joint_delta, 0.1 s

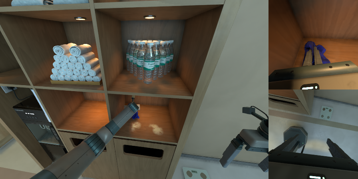R joints -21 114 20 138 -77 72 -125, 383 -385 1074, 0 0 -100, 0 -100 0, 128. L joints 51 4 -42 59 -5 -62 52, 914 116 880, 77 16 -62, 20 -98 0, 8. Torso joints 756. Base. Head 6 29. Camera 146 7 1508, 87 9 -48, 10 -99 0

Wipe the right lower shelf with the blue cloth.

R499501500499501500499500 L500498498489494507511496 B500500500
